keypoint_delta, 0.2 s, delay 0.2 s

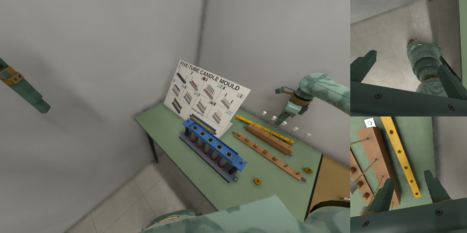R 549 465 398, 0 100 -2, 72 1 69, 55. L -347 173 174, -1 100 0, 98 1 21, 110. Base. Camera 1377, 0 74 67, 100 0 0

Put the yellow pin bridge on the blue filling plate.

R501513500500499500501499499 L500500500 B500500500
